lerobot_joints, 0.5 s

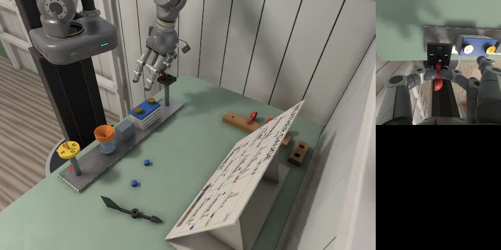R joints -61 20 -35 124 -1 57 78, 397 186 151, -13 -8 -99, 22 -97 5, 4, tips 0 -15 157, 30 97 175, 0 12 159, -30 95 176. Torso joints 759. Base. Camera 1083 -321 665, -53 51 -68, 67 74 4
{"j1.pos": -60.8, "j2.pos": 19.8, "j3.pos": -35.4, "j4.pos": 124.3, "j5.pos": -1.5, "j6.pos": 57.4, "j7.pos": 78.5, "grip.pos": 3, "thumb_x.pos": 0.0, "thumb_y.pos": -15.4, "thumb_z.pos": 156.8, "index_x.pos": 30.3, "index_y.pos": 97.5, "index_z.pos": 175.3, "middle_x.pos": 0.0, "middle_y.pos": 11.8, "middle_z.pos": 158.9, "ring_x.pos": -30.3, "ring_y.pos": 94.7, "ring_z.pos": 176.1, "t1.pos": 759.4, "forward.pos": 0.0, "left.pos": 0.0, "turn_left.pos": 0.0}

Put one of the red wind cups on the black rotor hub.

{"j1.pos": -59.3, "j2.pos": 17.9, "j3.pos": -34.7, "j4.pos": 127.2, "j5.pos": 2.7, "j6.pos": 52.0, "j7.pos": 76.9, "grip.pos": 0, "thumb_x.pos": 0.0, "thumb_y.pos": -8.4, "thumb_z.pos": 153.5, "index_x.pos": 30.3, "index_y.pos": 94.5, "index_z.pos": 176.3, "middle_x.pos": 0.0, "middle_y.pos": -0.3, "middle_z.pos": 151.9, "ring_x.pos": -30.3, "ring_y.pos": 94.7, "ring_z.pos": 176.1, "t1.pos": 759.4, "forward.pos": 0.1, "left.pos": 0.0, "turn_left.pos": 0.0}
